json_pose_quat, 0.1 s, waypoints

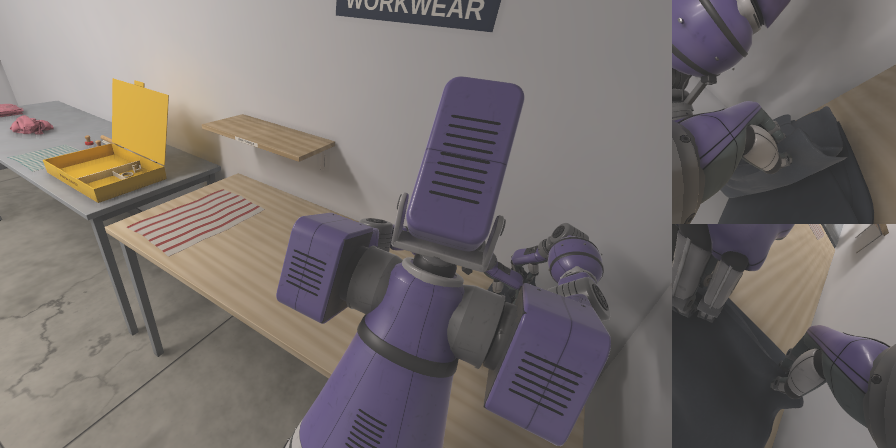R 685 -196 916, 23 -23 -94, 14 97 -20, 2, tips 20 33 125, 22 51 126, 4 49 126, -13 48 122. L 526 -172 914, 2 -28 -96, -8 95 -29, 3, tips 13 -39 124, 20 -57 125, 4 -57 125, -13 -55 122. Base. Camera -417 -70 1639, 75 40 -53, 51 -86 7
{"right": {"position": [0.685, -0.196, 0.916], "rotation": [0.124, 0.057, 0.984, -0.111], "gripper": 0.002, "thumb": [0.020, 0.033, 0.125], "index": [0.022, 0.051, 0.126], "middle": [0.004, 0.049, 0.126], "ring": [-0.013, 0.048, 0.122]}, "left": {"position": [0.526, -0.172, 0.914], "rotation": [0.005, -0.042, 0.989, -0.144], "gripper": 0.003, "thumb": [0.013, -0.039, 0.124], "index": [0.020, -0.057, 0.125], "middle": [0.004, -0.057, 0.125], "ring": [-0.013, -0.055, 0.122]}, "base": [0.000, 0.000, 0.000]}

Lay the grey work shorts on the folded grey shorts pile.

{"right": {"position": [0.687, -0.185, 0.907], "rotation": [0.126, 0.058, 0.985, -0.101], "gripper": 0.000, "thumb": [0.019, 0.066, 0.110], "index": [0.019, 0.032, 0.117], "middle": [0.005, 0.038, 0.120], "ring": [-0.013, 0.047, 0.122]}, "left": {"position": [0.527, -0.161, 0.905], "rotation": [0.003, -0.043, 0.991, -0.127], "gripper": 0.001, "thumb": [0.018, -0.068, 0.110], "index": [0.020, -0.040, 0.118], "middle": [0.005, -0.047, 0.121], "ring": [-0.012, -0.049, 0.119]}}
